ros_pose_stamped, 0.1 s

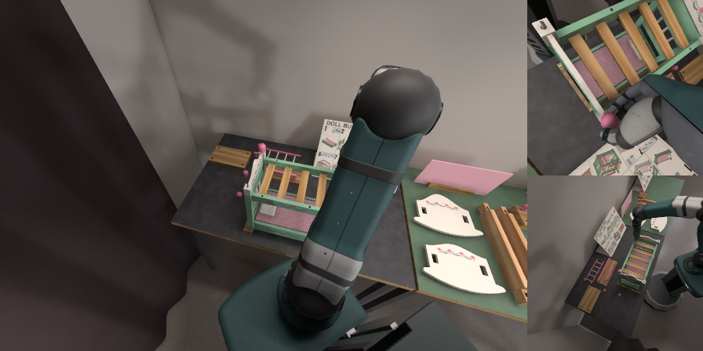R 319 -395 338, -28 -53 -80, 37 71 -60, 23, tips 15 28 124, 22 66 125, 4 66 125. Base. Camera 9 138 895, 57 -29 -77, -45 -89 0
pose: {position: {x: 0.3186, y: -0.3955, z: 0.3377}, orientation: {x: -0.225, y: -0.921, z: 0.308, w: 0.076}}
gripper: {position: 0.0235}
thumb: {thumb_x: 0.0147, thumb_y: 0.0277, thumb_z: 0.1239}
index: {index_x: 0.0217, index_y: 0.0664, index_z: 0.1248}
middle: {middle_x: 0.0041, middle_y: 0.0660, middle_z: 0.1251}
base: {forward: 0.0000, left: 0.0000, turn_left: 0.000}

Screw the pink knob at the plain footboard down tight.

pose: {position: {x: 0.3192, y: -0.3962, z: 0.3376}, orientation: {x: -0.456, y: -0.832, z: 0.277, w: 0.153}}
gripper: {position: 0.0087}
thumb: {thumb_x: 0.0167, thumb_y: 0.0423, thumb_z: 0.1204}
index: {index_x: 0.0206, index_y: 0.0584, index_z: 0.1233}
middle: {middle_x: 0.0041, middle_y: 0.0606, middle_z: 0.1236}
